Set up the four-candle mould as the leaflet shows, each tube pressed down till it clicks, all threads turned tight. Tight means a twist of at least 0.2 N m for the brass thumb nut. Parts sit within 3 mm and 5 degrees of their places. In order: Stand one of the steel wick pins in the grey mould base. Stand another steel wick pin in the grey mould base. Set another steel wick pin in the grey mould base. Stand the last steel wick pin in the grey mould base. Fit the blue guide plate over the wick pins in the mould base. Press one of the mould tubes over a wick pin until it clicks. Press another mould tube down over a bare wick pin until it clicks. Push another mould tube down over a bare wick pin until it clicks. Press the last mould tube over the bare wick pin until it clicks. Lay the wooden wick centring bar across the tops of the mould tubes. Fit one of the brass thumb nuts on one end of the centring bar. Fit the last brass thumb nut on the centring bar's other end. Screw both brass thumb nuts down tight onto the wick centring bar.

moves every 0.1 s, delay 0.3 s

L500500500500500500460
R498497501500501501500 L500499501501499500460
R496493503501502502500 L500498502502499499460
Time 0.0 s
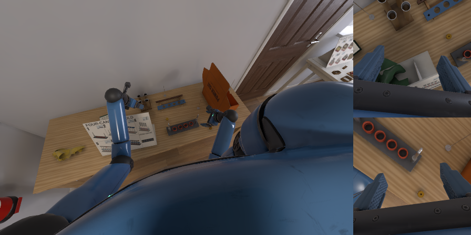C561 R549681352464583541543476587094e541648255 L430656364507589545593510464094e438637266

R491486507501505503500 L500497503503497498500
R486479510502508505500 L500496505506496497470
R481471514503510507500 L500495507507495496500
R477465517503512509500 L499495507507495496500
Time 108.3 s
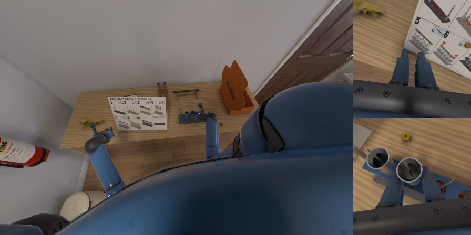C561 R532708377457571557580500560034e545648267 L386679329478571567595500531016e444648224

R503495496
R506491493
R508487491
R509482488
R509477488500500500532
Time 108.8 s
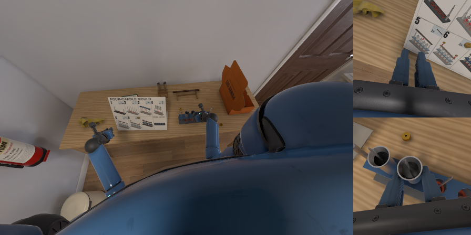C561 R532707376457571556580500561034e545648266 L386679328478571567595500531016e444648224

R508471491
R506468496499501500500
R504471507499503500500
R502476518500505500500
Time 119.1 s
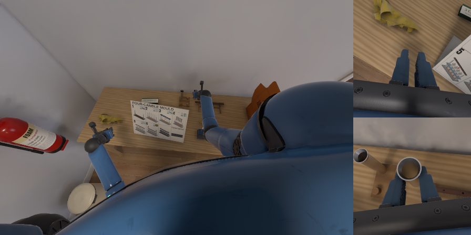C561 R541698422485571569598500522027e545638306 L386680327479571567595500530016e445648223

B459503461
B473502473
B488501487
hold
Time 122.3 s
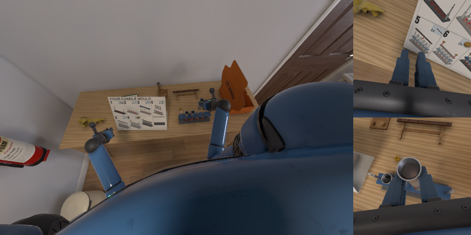C561 R544670379468571563589500546027e545648267 L386679329478571567595500531016e444648224

R501499499
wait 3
R501503499
R501507498
R500514498
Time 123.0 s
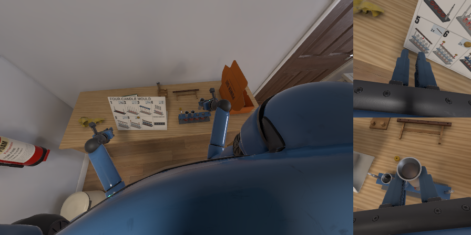C561 R544670379468571563589500546027e545648267 L386679329478571567595500531016e444648224

R500522499
R500528499
R500532499
R500531500
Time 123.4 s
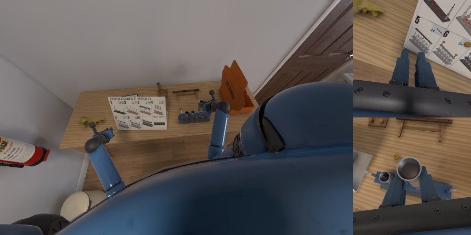C561 R544675379468571563589500546027e545648266 L386679329478571567595500531016e444648224

R500526500
R500517500
R500510499
hold
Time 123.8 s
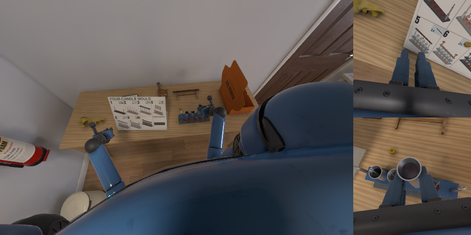C561 R544688379468571563589500546027e545648264 L386679329478571567595500531016e444648224

hold
R500499500
hold
hold
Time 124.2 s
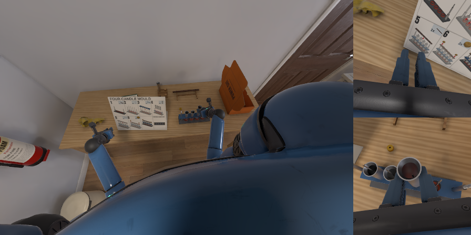C561 R544692378468571563589500545027e545648264 L386679329478571567595500531016e444648224

R500501501
R500502501
R499503501
R500504500
R500504499
R500505499
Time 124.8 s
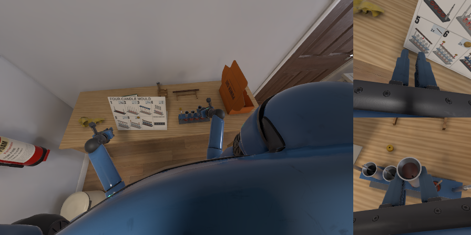C561 R544693379468571563589500545027e545648264 L386679329478571567595500531016e444648224

hold
hold
hold
R500504500
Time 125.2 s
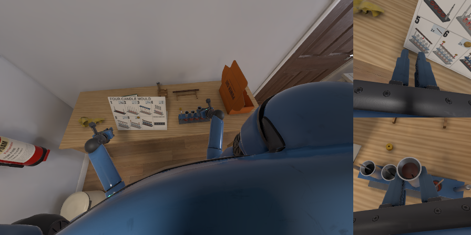C561 R544695379468571563589500545027e545648264 L386679329478571567595500531016e444648224

R500509500
R500514500
R500518500
R500518500
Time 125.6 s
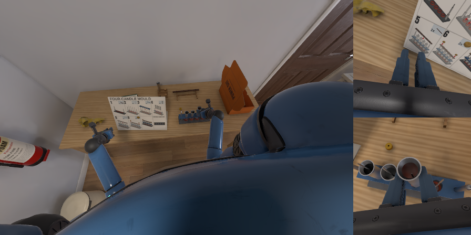C561 R544696379468571563589500545027e545648264 L386679329478571567595500531016e444648224

R500516500
R500513500
R500511500
R500510500
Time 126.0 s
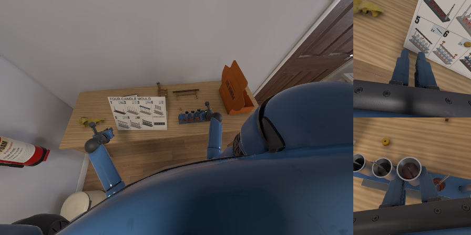C561 R544704379468571563589500545027e545648265 L386679329478571567595500531016e444648224

R500511499
R500513499
R500515499
hold
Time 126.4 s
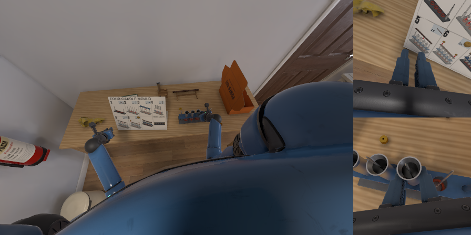C561 R544707380468570564589500545027e545648267 L386679329478571567595500531016e445648225

hold
hold
hold
R499505500
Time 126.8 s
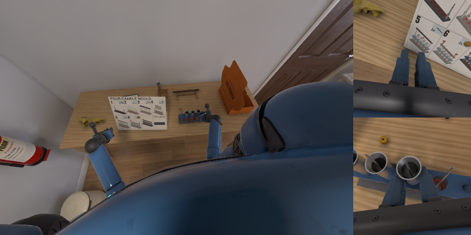C560 R544708380467568565589500545027e545648267 L386679329478571568595500531016e445648226

R499499500
R499497500
R499497500499499500500
hold
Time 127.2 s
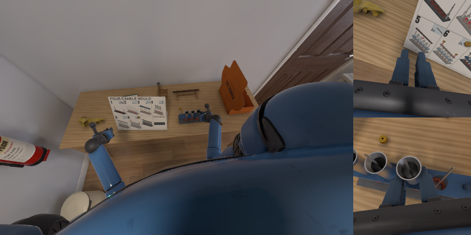C561 R544708379468569565589500545027e545648267 L386679329478571567595500530016e444648225

hold
R499498501
R499500501500499500510
R499500500500499500507
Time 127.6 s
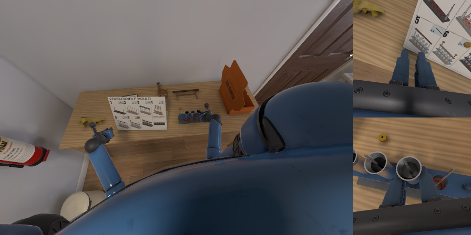C561 R544708378468571563589500545027e545648265 L386679329478571567595500531016e444648224

hold
hold
hold
hold
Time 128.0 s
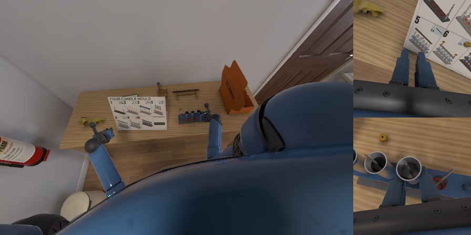C561 R544708379468571563589500546027e545648266 L386679329478571567595500531016e444648225

hold
R501500500
hold
hold
hold
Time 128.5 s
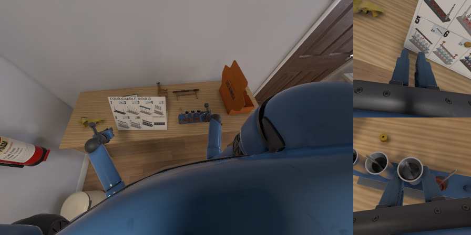C561 R544708379468571563589500546034e545648266 L386679329478571567595500531016e444648224

R501497498
R502495496
R504492492
R505488489
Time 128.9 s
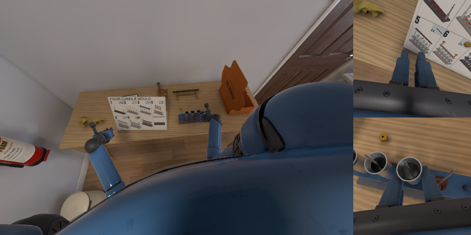C561 R544708379468571563589500546034e545648266 L386679328478571567595500531016e444648224

R506482487
R507478486500501500532
R506473489
R504469495
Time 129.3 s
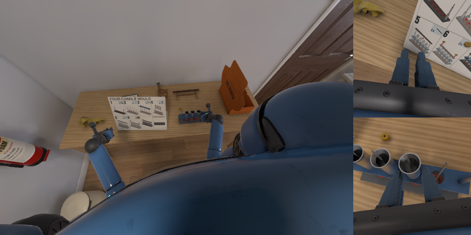C561 R546703375468571563589500546034e544648263 L386679329478571567595500531016e444648224

R501472505500501500500
R499478516500502500500
R498487527500503500500
R497496535500505500500
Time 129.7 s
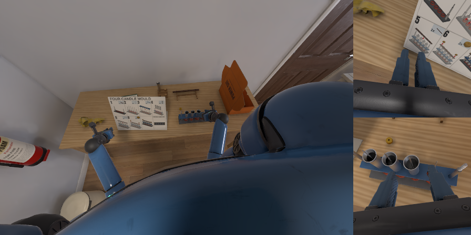C561 R548691371468571563589500545062e543648258 L386679329478571567595500531016e444648225

R496504542500506501500
R496508544500506500500
R496508539500506500500
R497507531500506500500
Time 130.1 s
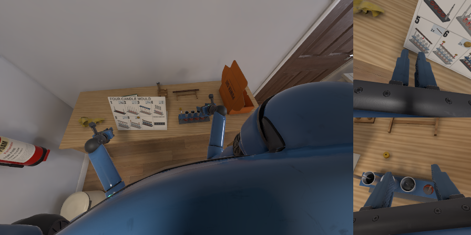C561 R547686384472571565592500540066e545648267 L386679329478571567595500531016e444648224

R499505522500504500500
R499502513500502500500
R500501505
R500500501
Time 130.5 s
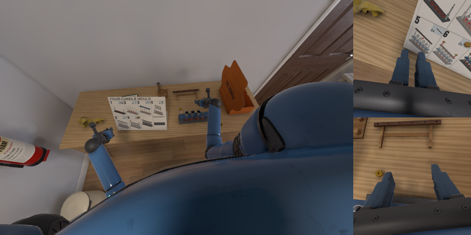C561 R545690400478571567595500531066e547647281 L386679328478571567595500531016e444648224

hold
hold
R500500500500501500500 B501498503
B506494512
B513488524
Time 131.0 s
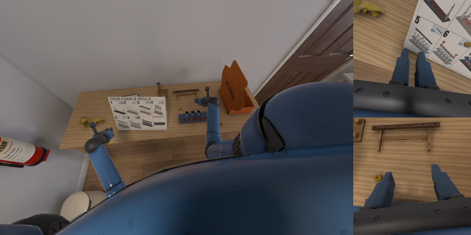C561 R545691403478571567595500530066e547646284 L386679329478571567595500531016e444648224

B520481536
B525476546
R501503504 B530472555
B534469561
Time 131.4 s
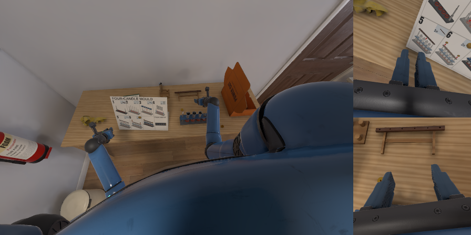C560 R545690404479570568596500530066e548646286 L386679329478570568595500531016e445648226

B536467565
B537467567
B536468565
B533470561
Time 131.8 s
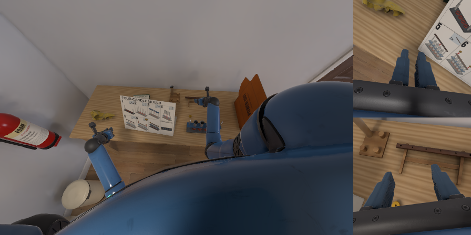C561 R545691403479571567596500530066e547646284 L385679329478571567595500530016e444648224

B529473554
B525477545
B519482535
B512488524
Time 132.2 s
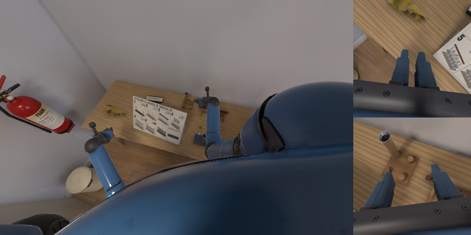C561 R545691403479571567596500530066e547646284 L386679328478571567595500530016e444648224

B505495511
hold
hold
hold
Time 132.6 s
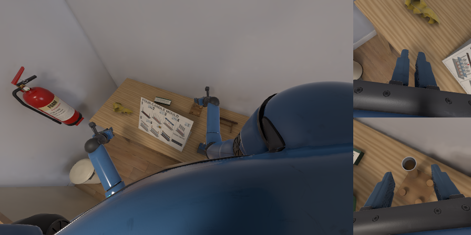C561 R545691402479571567596500530066e547646284 L386679328478571567595500530016e444648223

hold
hold
hold
hold
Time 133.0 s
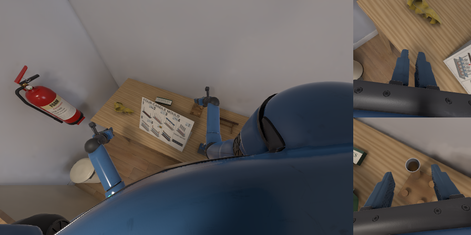C561 R545690403479571568596500530066e548646285 L386679329478571567595500531016e445648225

hold
hold
hold
hold
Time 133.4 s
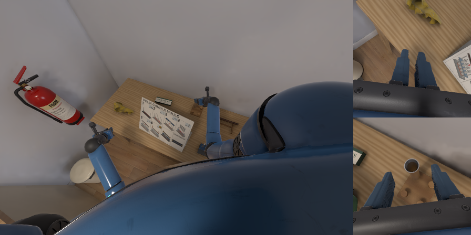C561 R545691403479571567596500530066e547646284 L386679328478571567595500531016e444648224

R499500501
hold
hold
R499499500
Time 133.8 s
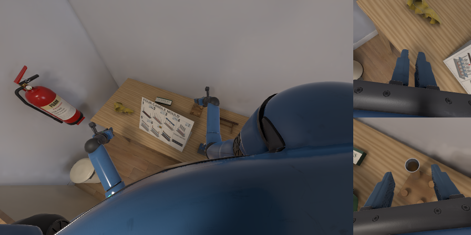C561 R545690403479571567596500530066e547646284 L386679329478571567595500531016e444648225

hold
hold
hold
hold
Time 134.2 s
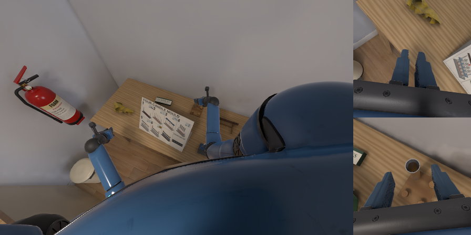C561 R545690403479571567596500530066e547646284 L386679329478571567595500531016e444648224

hold
R500500500
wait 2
R499504502500500500480
R499510504
R498517507
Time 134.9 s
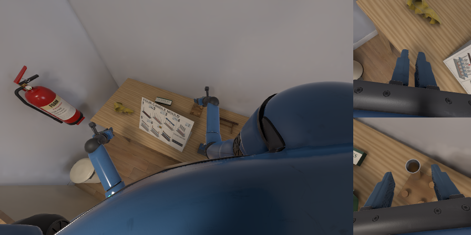C561 R545691403479571567596500530066e547646284 L386679329478571567595500531016e444648224

R497523510
R497525511
R497525509
R498521507
